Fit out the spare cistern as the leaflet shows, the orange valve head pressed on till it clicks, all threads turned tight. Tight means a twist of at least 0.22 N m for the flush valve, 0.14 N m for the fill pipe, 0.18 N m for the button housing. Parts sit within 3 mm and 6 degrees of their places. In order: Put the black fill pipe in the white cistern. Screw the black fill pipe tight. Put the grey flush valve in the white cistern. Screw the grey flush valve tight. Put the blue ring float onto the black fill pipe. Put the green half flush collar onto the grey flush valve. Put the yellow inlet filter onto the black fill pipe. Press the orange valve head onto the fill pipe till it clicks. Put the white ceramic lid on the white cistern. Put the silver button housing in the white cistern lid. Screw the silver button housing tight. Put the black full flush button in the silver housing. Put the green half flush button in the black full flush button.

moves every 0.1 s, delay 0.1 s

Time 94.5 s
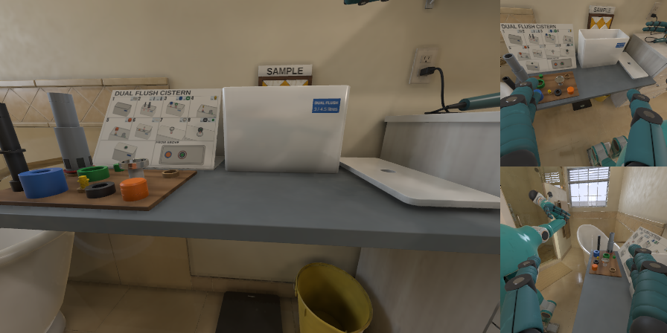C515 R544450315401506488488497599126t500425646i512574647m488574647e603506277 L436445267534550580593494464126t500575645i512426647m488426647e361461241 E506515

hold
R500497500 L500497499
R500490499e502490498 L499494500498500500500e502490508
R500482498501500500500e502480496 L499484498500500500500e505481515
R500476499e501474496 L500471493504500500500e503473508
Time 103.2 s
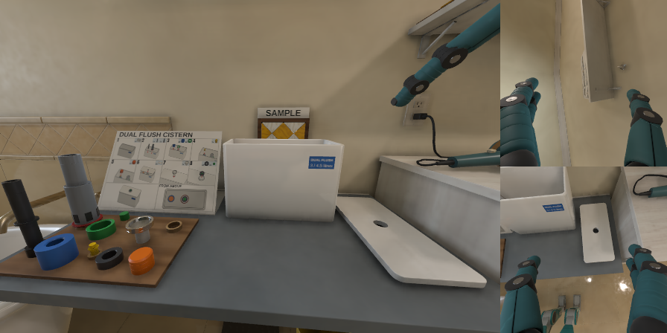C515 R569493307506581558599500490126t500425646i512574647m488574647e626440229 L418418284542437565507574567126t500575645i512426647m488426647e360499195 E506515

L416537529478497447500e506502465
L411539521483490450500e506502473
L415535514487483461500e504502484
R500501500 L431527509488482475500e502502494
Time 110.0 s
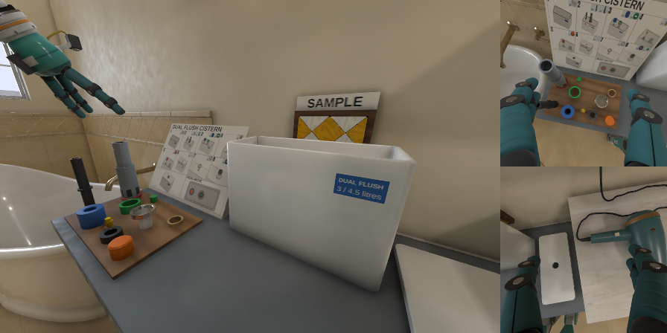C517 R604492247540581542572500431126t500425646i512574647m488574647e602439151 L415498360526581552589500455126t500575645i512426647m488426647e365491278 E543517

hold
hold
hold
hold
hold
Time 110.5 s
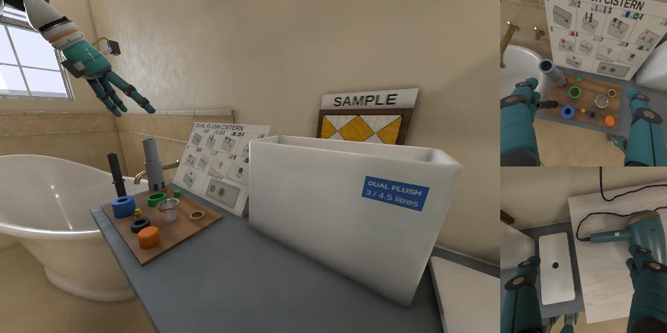C518 R605492243542581540569500428126t500425646i512574647m488574647e599439147 L420498363528581551587500451126t500575645i512426647m488426647e367491284 E546517

L499502504500504503500t500493500i500507500m500507500
L497504508499508507500t500488500i500512500m500512500
L496505512498512510500t500489500i500511500m500511500
L495505513498514512500t500491500i500511500m500511500
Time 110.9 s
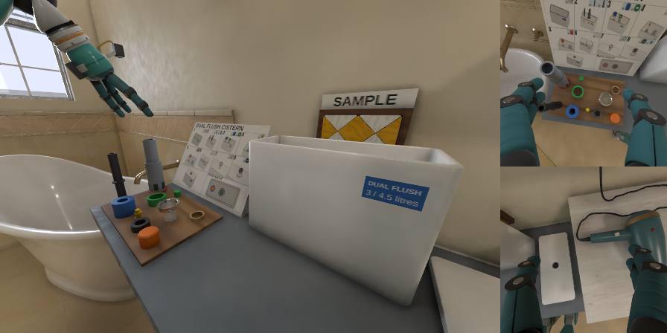C518 R605492243542581540569500428126t500425646i512574647m488574647e599439147 L419499366526585546581507442110t500564646i512437647m488437647e368488287 E546517

L494506514498515512500t500493500i500511500m500511500
L494506515498516511500t500494500i500511500m500511500
L495506515498516511500t500494500i500511500m500511500
L495506514498516511500t500494500i500511500m500511500
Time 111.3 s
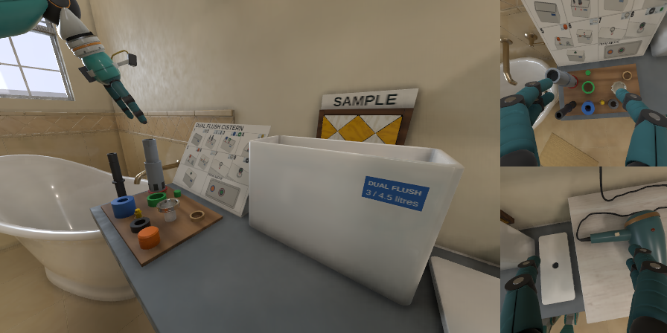C518 R605492243542581540569500428126t500425646i512574647m488574647e599439147 L417502372521591537562516424089t500556646i512450647m488450647e370481293 E546517

L495506514498517510500t500493500i500511500m500511500
L495506515497517510500t500492500i500511500m500511500
L494506515497517510500t500491500i500511500m500511500
L494506515497517509500t500491500i500505500m500505500
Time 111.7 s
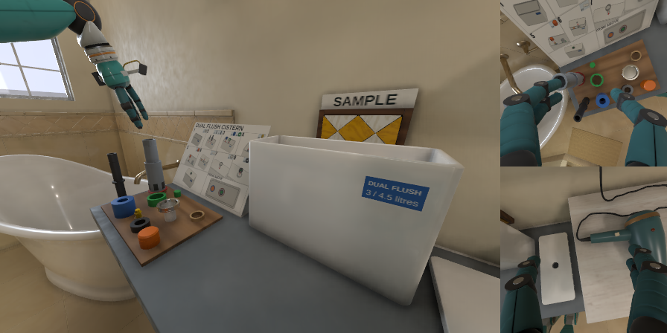C518 R605492243542581540569500428126t500425646i512574647m488574647e599439147 L414505379515595527537520409067t500547646i512463647m488463647e375474299 E546517

L495507515496517508500t500491500i500505500m500505500
L495507515496518508500t500491500
L495506515496518508500t500498499i500504499m500504499e518475514
L495506515496518507500t500488498i500511498m500511498
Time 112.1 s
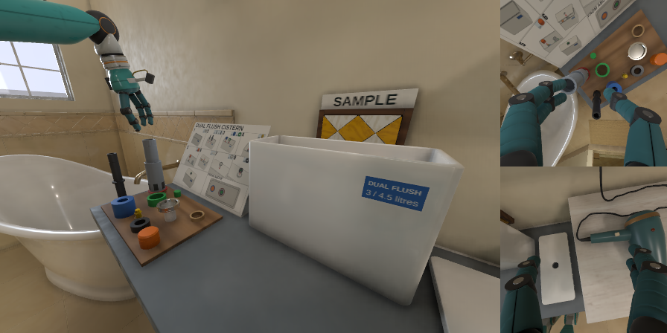C518 R605492243542581540569500428126t500425646i512574647m488574647e599439147 L411508385510598516509515402053t500538646i512468647m488468647e382465306 E546517

L495507514495518507500t500498500i500501500m500501500
L494507514495518506500t500489498i500505499m500505499
L493504514496516505500t500501501i500495501m500495501e546459515
Re502502500 L493502513496514505500e550473518
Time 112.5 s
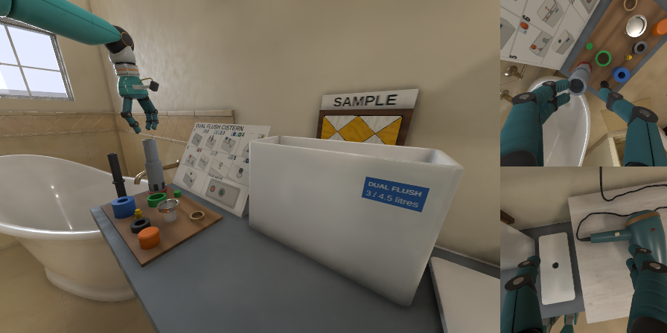C518 R605492243542581540569500428126t500425646i512574647m488574647e599439147 L408511390504600506482506402040t500530645i512472646m488472646e398448313 E546517

L496503512496512504500t500504501
L499502510498510502500
L500503505499507501500
L500502502499504501500
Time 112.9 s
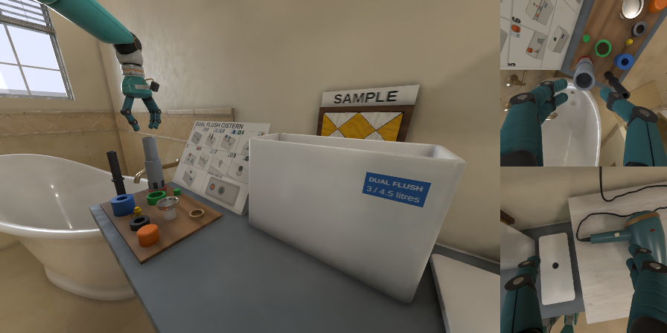C518 R605490243542581540569500428126t500425646i512574647m488574647e599438147 L407511394500600501467501406048t500533646i512468647m488468647e412446319 E546517

hold
hold
hold
hold
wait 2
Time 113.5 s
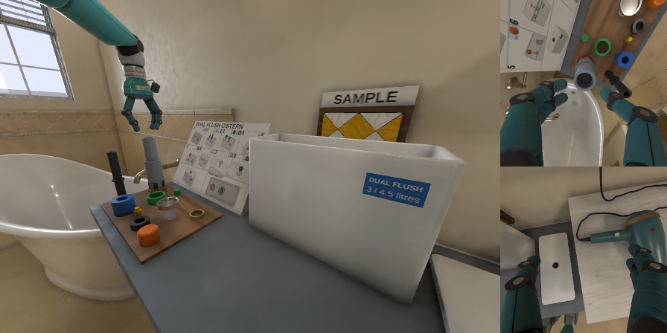C518 R605491243542581540569500428126t500425646i512574647m488574647e599438147 L407511394500600500466500406048t500533646i512468647m488468647e413446320 E546517

L491500490499495500500t500495500i500505500m500505500
L483500480499490499500
L480501475499489499500t500495500i500505500m500505500e442513477
L479504473499489499500t500499500i500501500m500501500e440534476
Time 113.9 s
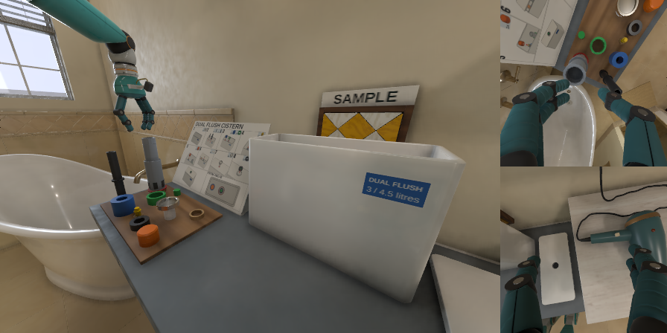C518 R605491243542582540569500428126t500425646i512574647m488574647e599438147 L401511387500600499477499403039t500529646i512473647m488473647e397448314 E546517

L479504474500488500500t500491498i500506499m500506499e450540478
L472508470500483501500t500497499i500502499m500502499e455541474
L472512470500480500500t500489497i500509498m500509498e464534474
L481516479500483500500t500501501i500500501m500500501e478520481
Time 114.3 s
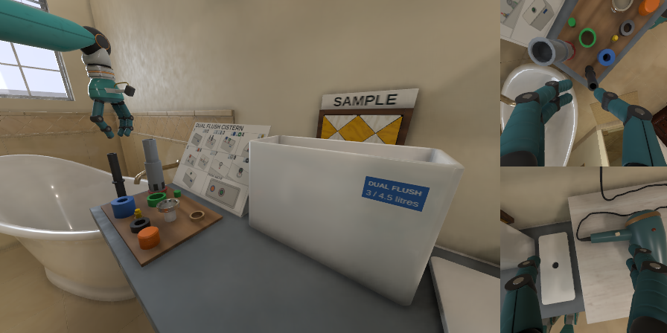C518 R605492243542582540569500428126t500425646i512574647m488574647e598438147 L391515375500600500501500400029t500523644i512477646m488477646e378466302 E546517

L492518491500489500500i500499501m500499501
L499513499499494500500
L501506500
hold
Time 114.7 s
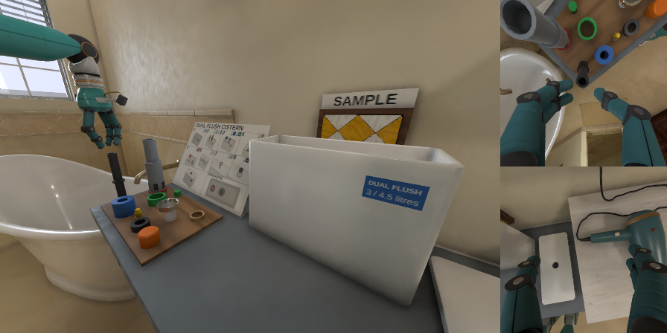C518 R605492243542582540569500428126t500425646i512574647m488574647e598438147 L389521373500600500512500401031t500524646i512476647m488476647e375468299 E546517

hold
hold
hold
L500500501
hold
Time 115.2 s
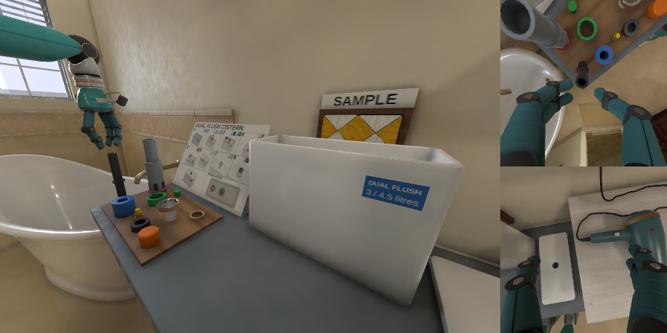C518 R605492243542581540569500428126t500425646i512574647m488574647e598438147 L389521372500600500512500401031t500525646i512476647m488476647e376468300 E546517

L500500500
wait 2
Le500508501
Le500516502
Le501522503
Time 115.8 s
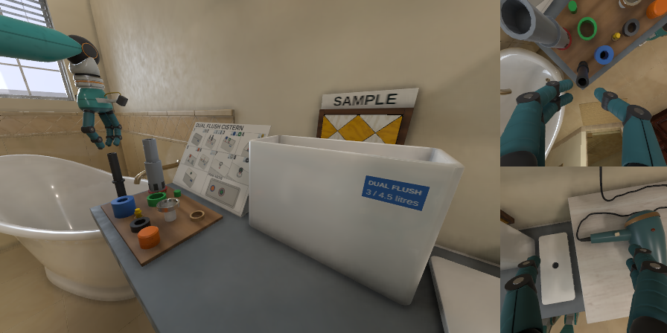C518 R605492243542582540569500428126t500425646i512574647m488574647e598438147 L389521373500600500512500401031t500525646i512476647m488476647e376472300 E546517

Le502522503
Le504522505
Le504522504
Re501502500 L501501500e507522505
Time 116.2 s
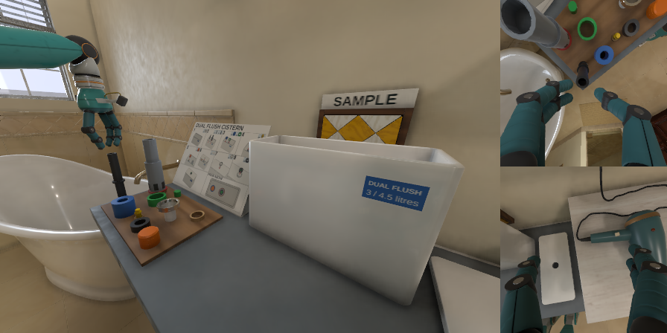C518 R605492243542582540569500428126t500425646i512574647m488574647e598438147 L389521373500600500512500401031t500525646i512476647m488476647e377482302 E546517

Le508521506
Le509521506
hold
hold
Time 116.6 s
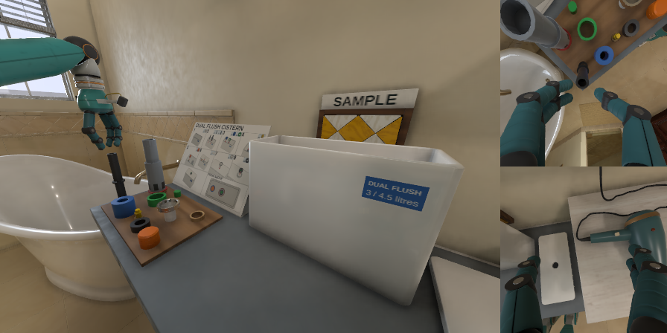C518 R605492243542582540569500428126t500425646i512574647m488574647e599439147 L389521373501600500512500401031t500525646i512476647m488476647e380490304 E546517

hold
hold
hold
L502510500
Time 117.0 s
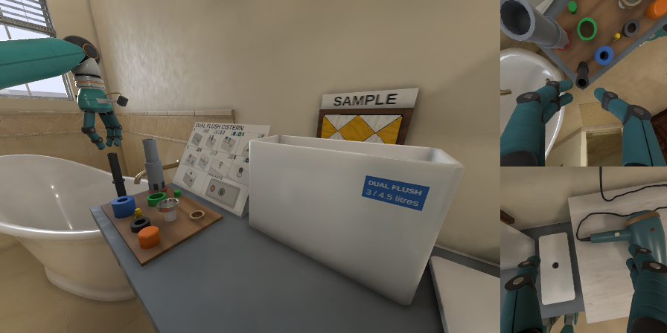C518 R605492243542581540569500428126t500425646i512574647m488574647e599439147 L389521373500600500512500401031t500525646i512476647m488476647e380489304 E546517

L503519501t500499500i500501500m500501500e497502496
L502522501e494498493
L501518500e495498495
L500512500e497499497
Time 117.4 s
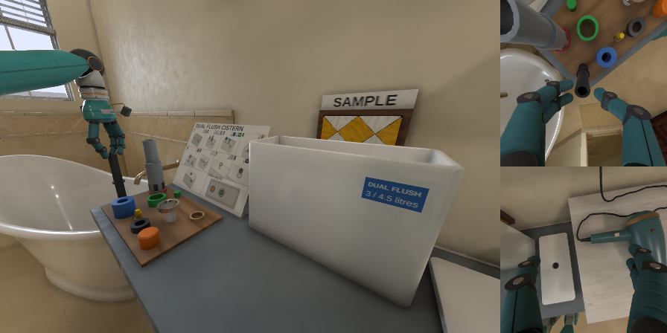C518 R605492243542582540569500428126t500425646i512574647m488574647e599439147 L390530373500600500512500401030t500524646i512477647m488477647e378490302 E546517

hold
hold
Lt500496500i500504500m500504500
Lt500495500i500510500m500510500
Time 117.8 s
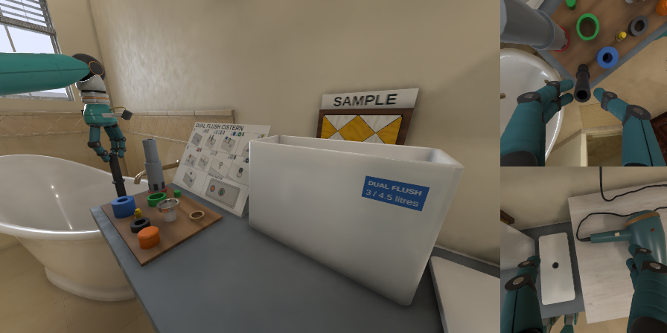C518 R605492243542581540569500428126t500425646i512574647m488574647e599439147 L390531373500600500512500401028t500523646i512478647m488478647e378489302 E546517

Lt500495500i500505500m500505500
Lt500495500i500505500m500505500
Lt500495500i500504500m500504500
Lt500495498i500505498m500504498
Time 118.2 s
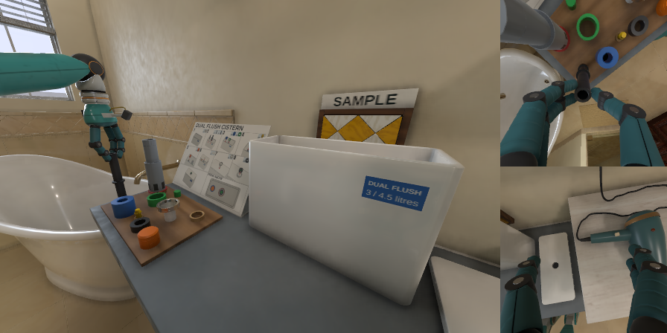C518 R605492243542581540569500428126t500425646i512574647m488574647e599439147 L390531373500600500512500401017t500518646i512483647m488484647e378489301 E546517

Lt500486494i500512495m500511496
Lt500478489i500518492m500517493
Lt500482492i500515494m500513495
Lt500485493i500513495m500510496
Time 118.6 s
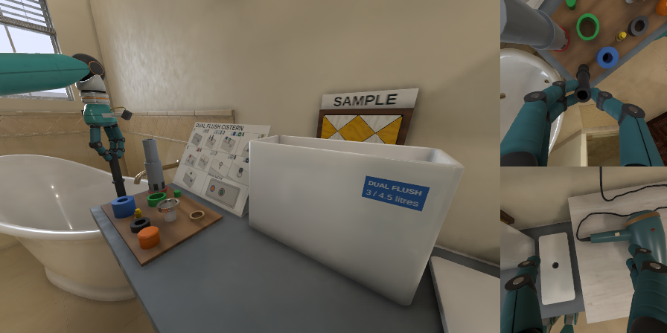C518 R605492243542581540569500428126t500425646i512574647m488574647e599439147 L390531373500600500512500401013t500516645i512485646m488487646e378489301 E546517

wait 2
L500487500e497485500
L502474500e496474502
L513464501e502472505
L526461502t500484493i500514494m500511495
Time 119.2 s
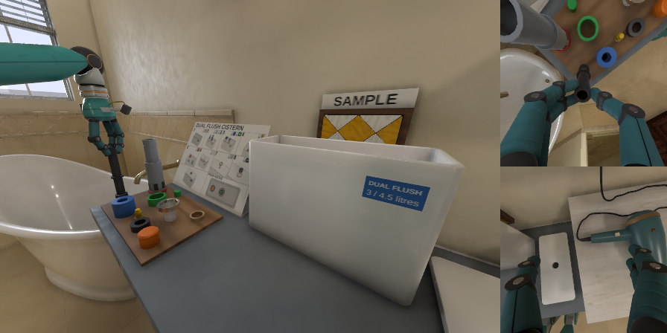C518 R605492243542581540569500428126t500425646i512574647m488574647e598439147 L391524373500600500512500401013t500516645i512485646m488487646e378481302 E546517

L545474504t500481491i500516493m500513494
L558487506500499500500t500485494i500514495m500510496
L561494506t500484493i500515494m500511496
L558495506t500480490i500517492m500514494e521475518
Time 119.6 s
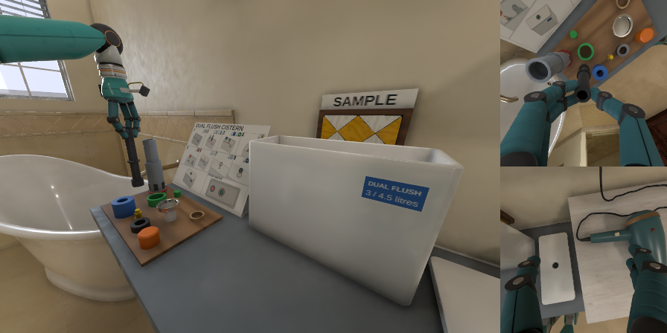C518 R605492243542582540569500428126t500425646i512574647m488574647e599439147 L412514375500600500513500401013t500516645i512485646m488487646e385473310 E546517

L550494504t500478489i500519492m500516493
L541493502
L535492501t500478489i500520492
L534490501i500520491
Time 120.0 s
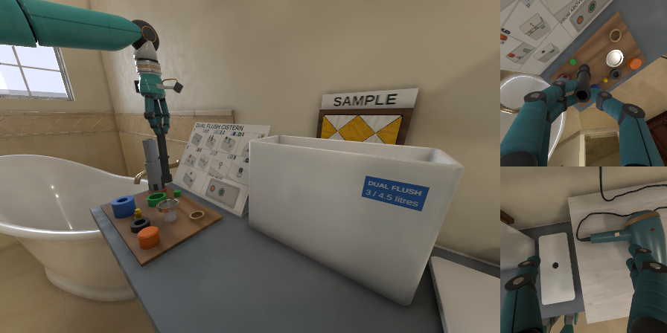C518 R605492243542581540569500428126t500425646i512574647m488574647e598439147 L432511377499600500513500401013t500516645i512485646m488487646e393464316 E546517

L540484498t500480490i500518492m500515494e524516519
L547479495t500485493i500514494m500511496
L548472492500499500500e534508520
L545465489t500483492i500516493m500512495e534496517
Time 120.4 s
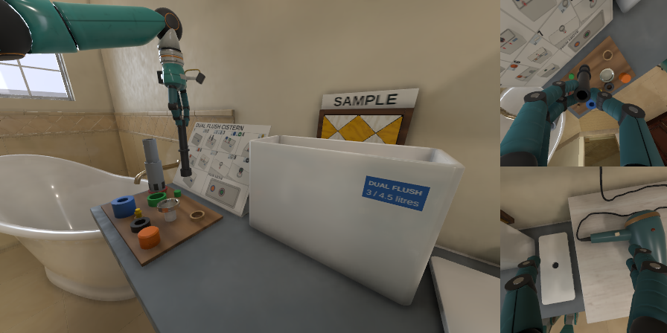C518 R605492243542582540569500428126t500425646i512574647m488574647e599439147 L451504376500600500513500401013t500516644i512485646m488487646e406469324 E546517

L541462487t500479490i500519492m500515493e530483512
L536463486t500477488i500521490m500517492e524472507
L532461486e519466502
L531463485e521465501
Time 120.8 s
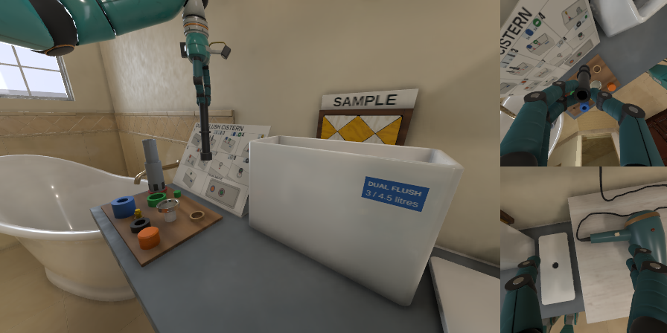C518 R605492243542582540569500428126t500425646i512574647m488574647e599439147 L468488371499600500514500401012t500516644i512485646m488487646e417459328 E546517

L532462485t500481491i500518492m500514494e523465499
L535463486t500484493i500516494m500512496e527466498
L543465486500499499500e536466498
L553469486m500512495e545470497
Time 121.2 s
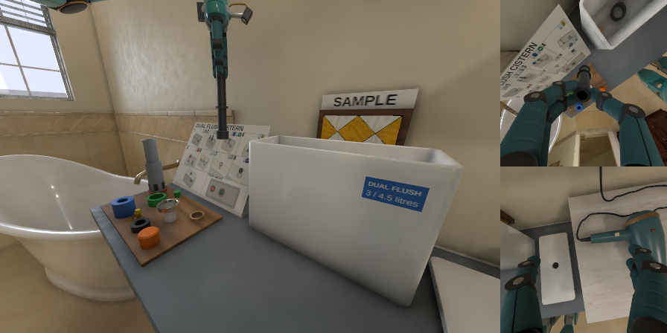C518 R605492243542582540569500428126t500425646i512574647m488574647e599439147 L483472365500600500514500401013t500516644i512485646m488487646e430444328 E546517

L559478489t500481491i500518492m500514494e552472495
L562492493t500479490i500520491m500516493e554476491
L560506496t500477488i500521490m500517492e553487492
L551521497501499499500e540502497
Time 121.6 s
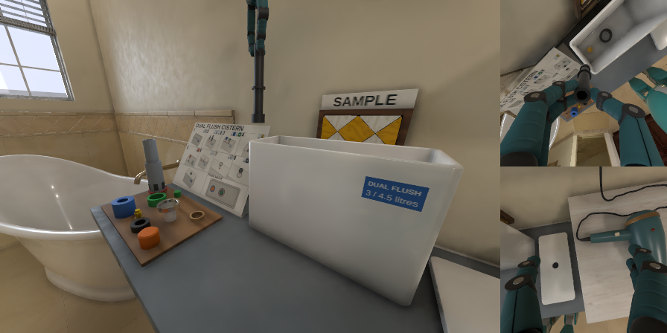C518 R605492243542581540569500428126t500425646i512574647m488574647e598439147 L510465361500600500515500401013t500516644i512485646m488487646e453435325 E546517

L529544499e513517507
L510559501i500521490e491522512
L500564502500499499500t500477488i500522490m500517492
L499564501
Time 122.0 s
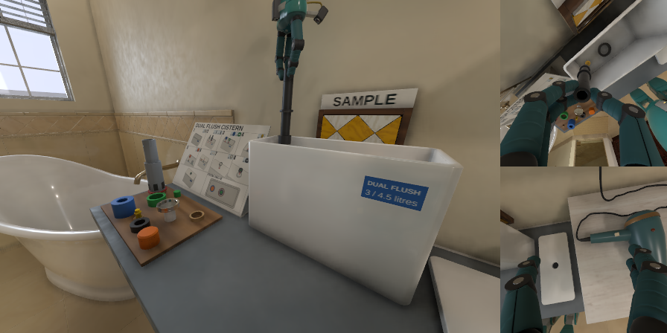C518 R605492243542581540569500428126t500425646i512574647m488574647e598439147 L521486361500600500516500401012t500515644i512485646m488487646e454443328 E546517

L500560500
L501552500
L500537500
L499522500500500500500
